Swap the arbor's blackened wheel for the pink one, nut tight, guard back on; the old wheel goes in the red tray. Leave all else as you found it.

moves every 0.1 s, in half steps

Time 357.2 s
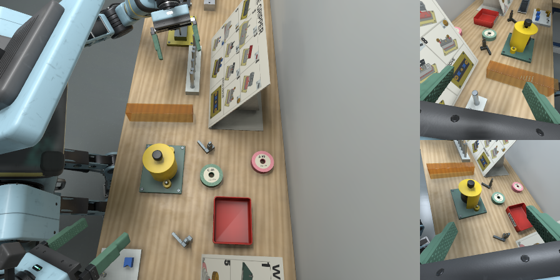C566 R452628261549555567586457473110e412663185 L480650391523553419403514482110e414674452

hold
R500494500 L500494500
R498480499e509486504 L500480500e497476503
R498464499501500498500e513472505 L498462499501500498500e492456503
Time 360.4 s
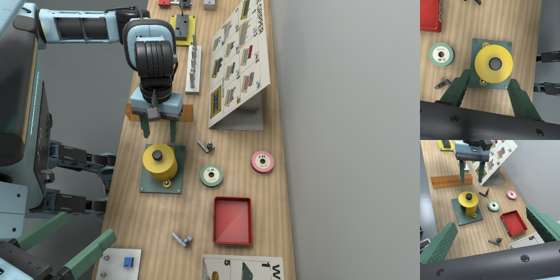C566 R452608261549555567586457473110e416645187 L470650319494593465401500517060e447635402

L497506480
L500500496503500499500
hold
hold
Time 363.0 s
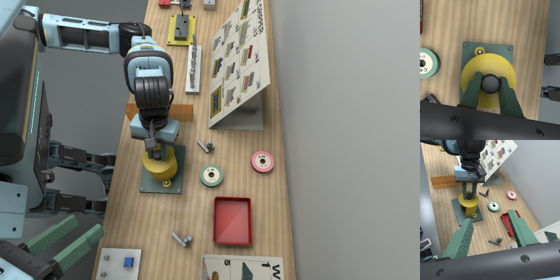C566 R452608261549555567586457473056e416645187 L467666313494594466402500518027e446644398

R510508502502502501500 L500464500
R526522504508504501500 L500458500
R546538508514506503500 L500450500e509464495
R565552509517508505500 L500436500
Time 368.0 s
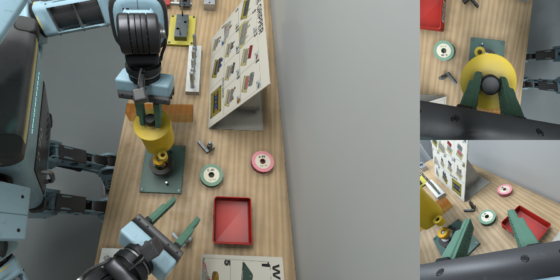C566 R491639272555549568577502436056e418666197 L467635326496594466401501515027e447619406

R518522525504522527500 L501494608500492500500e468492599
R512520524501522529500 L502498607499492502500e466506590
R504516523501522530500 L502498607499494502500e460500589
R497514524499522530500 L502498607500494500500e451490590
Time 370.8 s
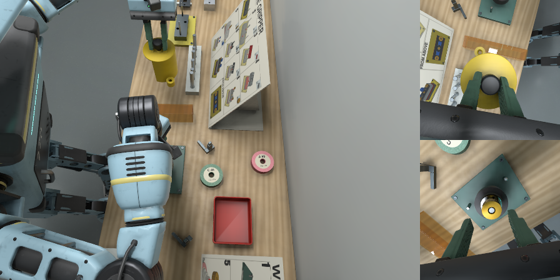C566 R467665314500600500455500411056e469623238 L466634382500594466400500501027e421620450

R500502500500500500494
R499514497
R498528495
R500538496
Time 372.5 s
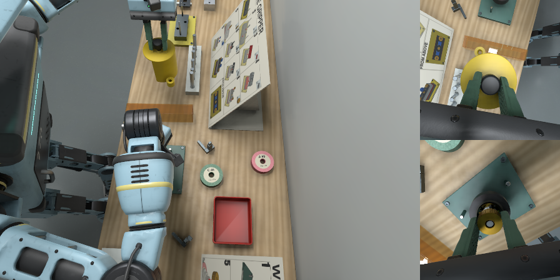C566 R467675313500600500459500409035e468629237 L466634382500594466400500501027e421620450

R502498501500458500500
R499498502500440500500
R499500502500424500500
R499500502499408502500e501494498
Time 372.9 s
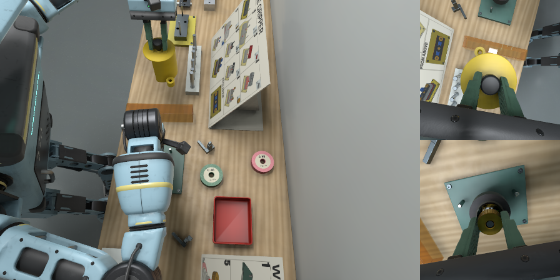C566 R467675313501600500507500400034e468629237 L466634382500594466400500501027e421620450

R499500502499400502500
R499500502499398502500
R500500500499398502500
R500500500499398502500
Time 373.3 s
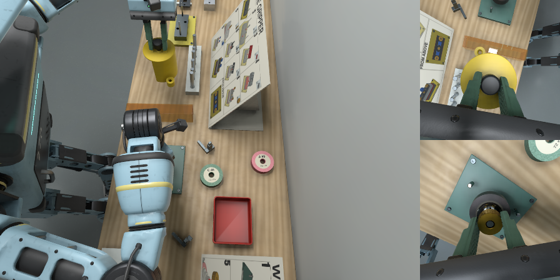C566 R467675313500600500575500434034e468629236 L466634382500594466400500501027e421620450

R500500500499400502500
R500500500499400502500e500494500
R500500500499398502500
R500500500499398502500
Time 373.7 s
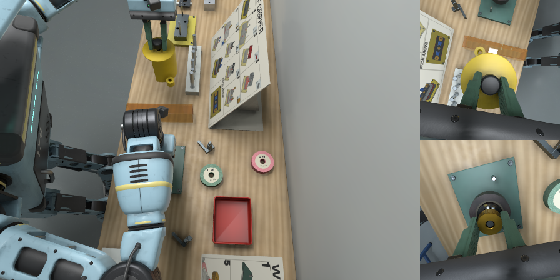C566 R467675313501600500600499504034e468628236 L466634382500594466400500501027e421619450

R500500500499400502500
R500500500499398502500
R500500500499398502500
R500500500499398502500e501494503
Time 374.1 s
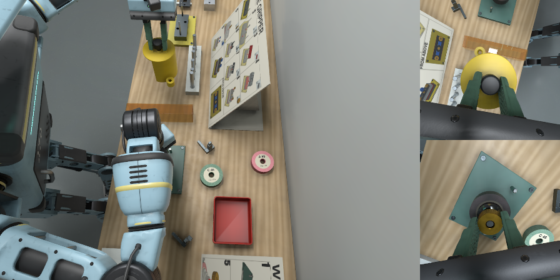C566 R467675313501600501568499573034e468629236 L466634382500594466400500501027e421620450

R502500501499400502500
R502500501499400502500
R502500501497398501500
R502500501497398501500
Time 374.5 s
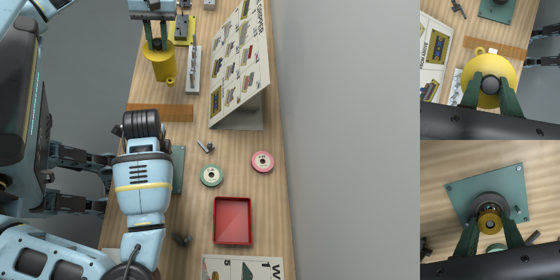C566 R467675313500600501498499600034e468629236 L466634382500594466400500501027e421620450

R502500501497400501500
R502500501497400501500e501492503
R502500501497398501500
R502500501500398500500
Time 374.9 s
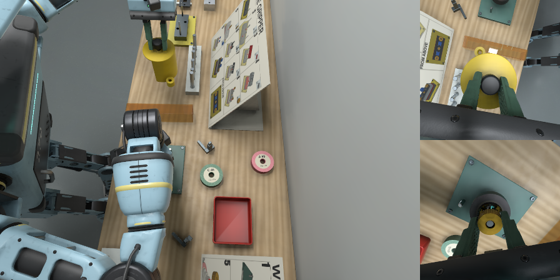C566 R467675313500600500429500570034e468628236 L466634382500594466400500501027e421619450

R501500503500400500500
R501500503500400500500
R501500503500422500500
R501500503500462500500
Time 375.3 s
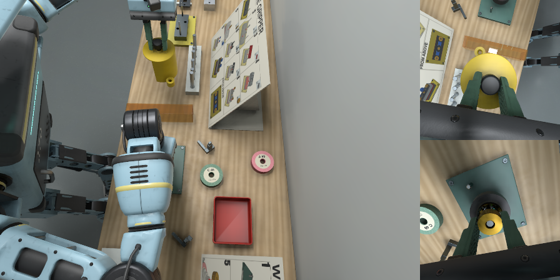C566 R467675313500600500401500515034e468628236 L466634382500594466400500501027e421620450

hold
hold
R500500500500500500500
hold
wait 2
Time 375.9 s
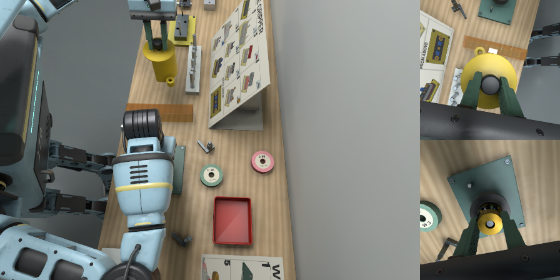C566 R467675313500600500401500513034e468629236 L466634382500594466400500501027e421620450

R501500503500546500510
R501500503500590500500
R499500502500606500500
R500500500500608500500
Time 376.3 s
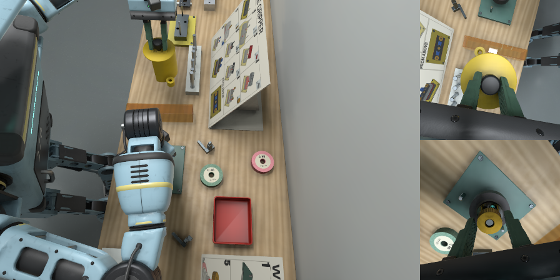C566 R467675313500600500428500570044e468629237 L466634382500594466400500501027e421620450

R500500500500608500500e500496500
R500500500500608500500
R498500499498608499500
R499500497500608500500
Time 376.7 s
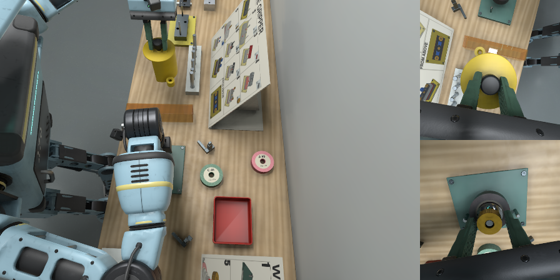C566 R467675313500600500503500600044e468629237 L466634382500594466400500501027e421619450

R500500500501608498500
R500500500501608498500
R500500500500608500500e500496500
R500500500500608500500
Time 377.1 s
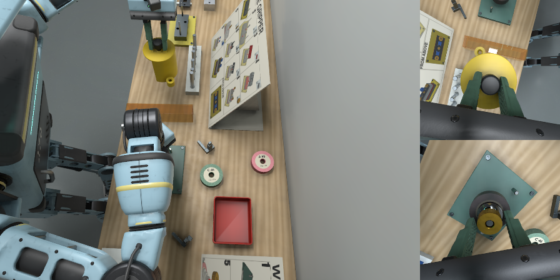C566 R467675313500600500576500565044e468629237 L466634382500594466400500501027e421619450

R500500500500608500500
R498500499500608500500
R500500500501608498500
R500500500501608498500
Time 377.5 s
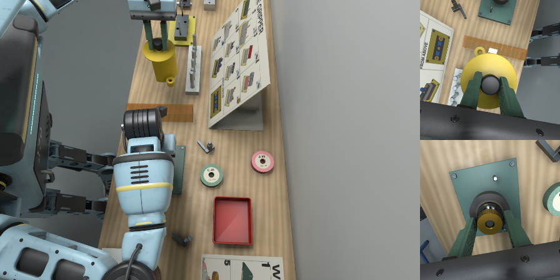C566 R467675313500600500599500488044e468630237 L466634382500594466400500501027e421619450

R500500500500608500500e500496500
R500500500500608500500
R500498500500608500500
R498500499500608500500
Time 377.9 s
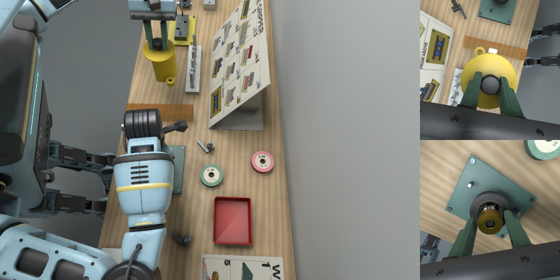C566 R467675313500600500559501419044e468630236 L466634382500594466400500501027e421619450

R500500500498608499500
R500500500498608499500e502496501
R500500500501608498500
R500500500501608498500
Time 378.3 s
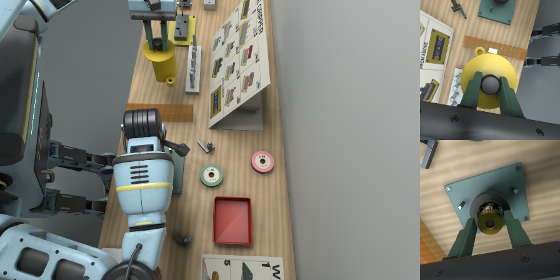C566 R467675313500600500480500402044e468630236 L466634382500594466400500501027e421620450

R500500500500608500500
R500500500500608500500
R500500500500608500500
R498500499500604500500e500496500
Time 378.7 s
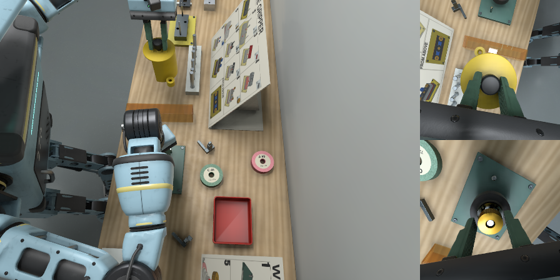C566 R467675313500600500415500448044e468631237 L466634382500594466400500501027e421620450

R498500499500568500500
R501500498500524500500
R500500500
hold
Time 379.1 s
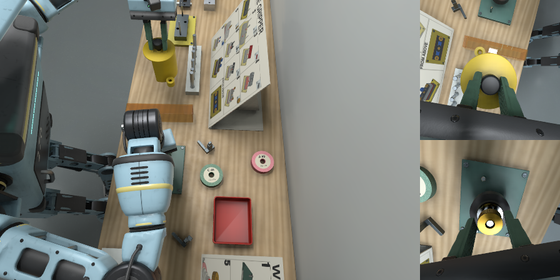C566 R467675313500600500406500466044e468630236 L466634382500594466400500501027e421620450

R500500500500494500460
R500500500500458500460
R500500500500416500460
R500500500500396500500
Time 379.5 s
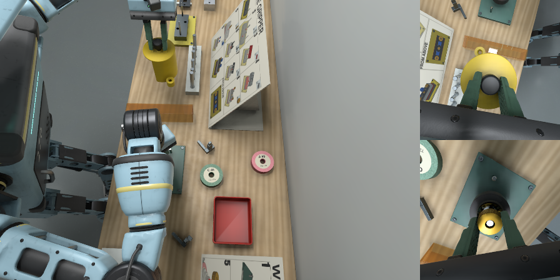C566 R467675313500600500428500430034e468631236 L466634382500594466400500501027e421620450

R500500500500392500500
R500500500500392500500e500492500
R500500500500392500500
R500500500499390502500
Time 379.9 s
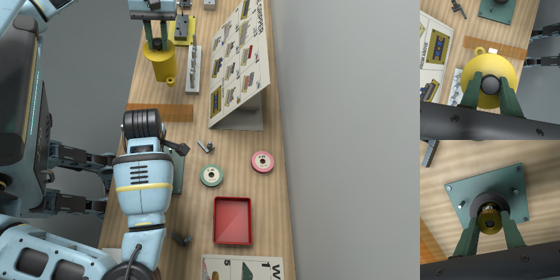C566 R467675313500600500502500400034e468630236 L466634382500594466400500501027e421619450

R500500500499392502500
R500500500500392500500
R500500500500392500500
R500500500500390500500e500494500
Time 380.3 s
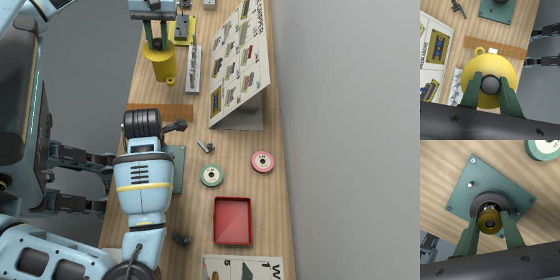C566 R467675313500600500575500434034e468630237 L466634382500594466400500501027e421620450

R500500500500390500500
R500500500500392500500
R500500500499392502500
R500500500499392502500
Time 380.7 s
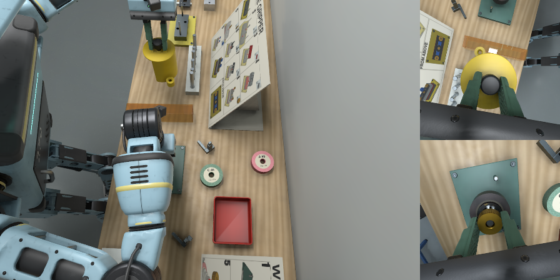C566 R467675313500600500599500511034e468630237 L466634382500594466400500501027e421619450

R500500500499392502500
R500500500499390502500e501494498
R500500500499390502500
R500500500499392502500
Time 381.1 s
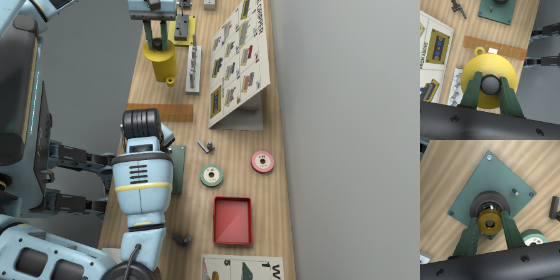C566 R467675313501600500559499581034e468629236 L466634382500594466400500501027e421620450

R500500500499392502500
R500500500499392502500
R500500500499392502500e501494503
R500500500497392501500
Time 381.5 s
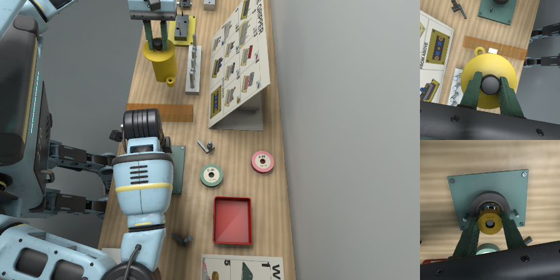C566 R467675313500600501480499598034e468629236 L466634382500594466400500501027e421620450

R500500500498392499500
R500500500500392500500
R500500500500392500500
R500500500500392500500e500494500
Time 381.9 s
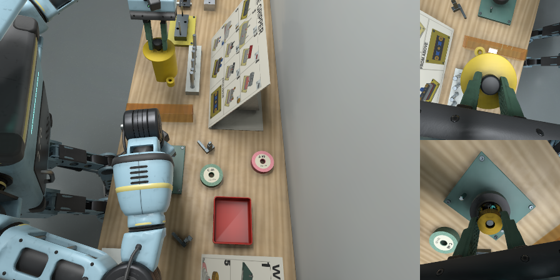C566 R467674313500600501415500552034e468629236 L466634382500594466400500501027e421620450

R500500500500396500500
R500500500500432500500
R500500500498474499500
hold
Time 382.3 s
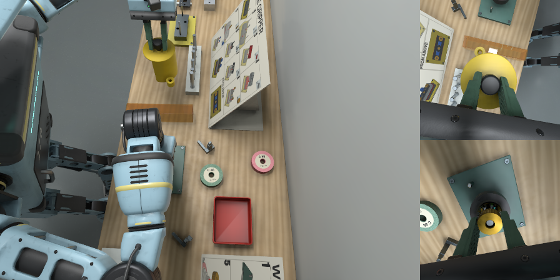C566 R467674313500600500401500513034e468629236 L466634382500594466400500501027e421620450

R500500500500500500500
R500500500500506500510
R500500500500542500500
R500500500500584500500
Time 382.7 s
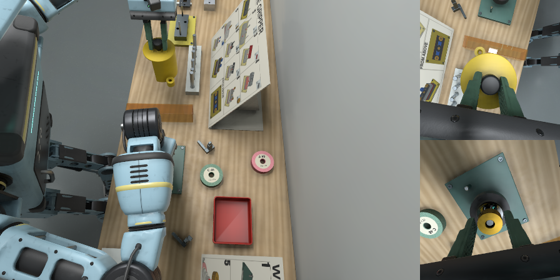C566 R467674313500600500407500535044e468629236 L466634382500594466400500501027e421620450

R500500500500604500500
R500500500500606500500
R500500500501608498500e500494500
R500500500501610498500
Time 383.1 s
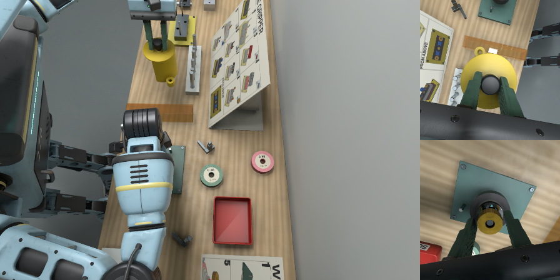C566 R467674313500600500462500593044e468629236 L466634382500594466400500501027e421620450

R500500500500608500500
R500500500500608500500
R500500500500608500500
R500500500500608500500
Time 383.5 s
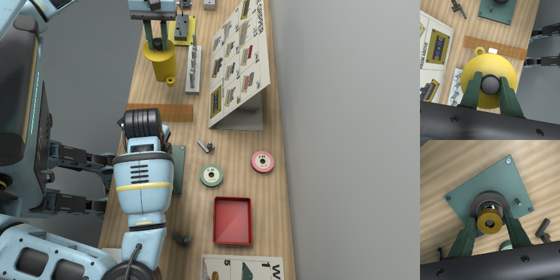C566 R467674313500600500542500591044e468629236 L466634382500594466400500501027e421620450

R500500500500608500500e500496500
R500500500501608498500
R500500500501608498500
R498500499500610500500
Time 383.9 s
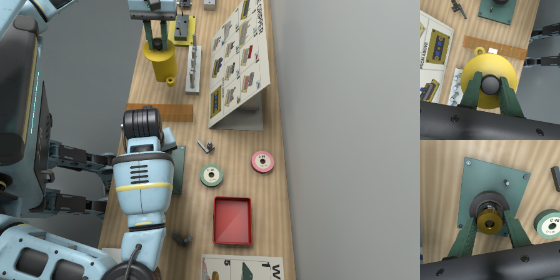C566 R467675313500600500595500530044e468629236 L466634382500594466400500501027e421620450

R498500499500608500500
R500500500500608500500e500496500
R500500500500608500500
R500500500498608499500
